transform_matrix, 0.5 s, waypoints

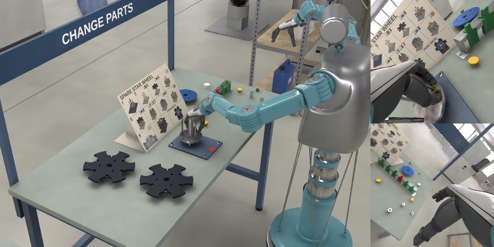R 396 -298 346, 0 0 -100, 100 0 0, 96, tips 15 -12 123, 21 106 124, 4 106 125. L 587 293 65, 0 0 -100, -100 -1 0, 27, tips 15 -25 124, 21 -67 125, 4 -67 125. Base. Camera -368 2009 1348, 43 -73 -54, -86 -51 1
right matrix: -0.002 1.000 0.004 0.396 1.000 0.002 -0.001 -0.298 -0.001 0.004 -1.000 0.346; gripper: 0.096; thumb: 0.015 -0.012 0.123; index: 0.021 0.106 0.124; middle: 0.004 0.106 0.125
left matrix: 0.011 -1.000 -0.003 0.587 -1.000 -0.011 -0.004 0.293 0.004 0.003 -1.000 0.065; gripper: 0.027; thumb: 0.015 -0.025 0.124; index: 0.021 -0.067 0.125; middle: 0.004 -0.067 0.125
base: 0.000 0.000 0.000

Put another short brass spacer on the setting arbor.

right matrix: -0.002 1.000 0.004 0.414 1.000 0.002 -0.001 -0.301 -0.001 0.004 -1.000 0.306; gripper: 0.082; thumb: 0.015 -0.001 0.124; index: 0.021 0.094 0.125; middle: 0.004 0.094 0.125
left matrix: 0.011 -1.000 -0.003 0.587 -1.000 -0.011 -0.003 0.293 0.003 0.003 -1.000 0.109
